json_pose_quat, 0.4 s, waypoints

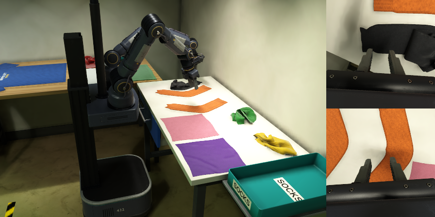R 505 -140 932, 33 9 -94, 25 -97 0, 39. L 644 216 880, 9 4 -100, -92 -38 -9, 33. Base. Camera -124 -1621 1568, 25 86 -44, 96 -28 1
{"right": {"position": [0.505, -0.140, 0.932], "rotation": [0.024, -0.977, -0.125, -0.174], "gripper": 0.039}, "left": {"position": [0.644, 0.216, 0.880], "rotation": [0.040, -0.830, 0.555, -0.025], "gripper": 0.033}, "base": [0.000, 0.000, 0.000]}

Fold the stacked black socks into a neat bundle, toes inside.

{"left": {"position": [0.699, 0.235, 0.822], "rotation": [0.002, -0.848, 0.529, 0.001]}}
